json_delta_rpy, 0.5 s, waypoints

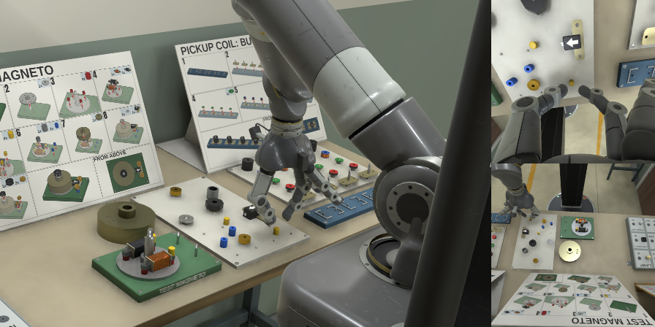R 503 -244 49, -1 -7 -100, -18 -98 7, 19, tips 0 -22 176, 30 123 159, 0 20 178, -30 123 159. Camera -412 871 778, 62 -68 -40, -70 -71 11

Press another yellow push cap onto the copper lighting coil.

{"arm": {"position": {"x": 0.6, "y": 0.2, "z": -24.8}, "thumb": {"thumb_x": 0.0, "thumb_y": 0.1, "thumb_z": 0.1}, "index": {"index_x": 0.0, "index_y": 2.0, "index_z": -1.5}, "middle": {"middle_x": 0.0, "middle_y": 0.5, "middle_z": -0.3}, "ring": {"ring_x": 0.0, "ring_y": 1.9, "ring_z": -2.1}}}
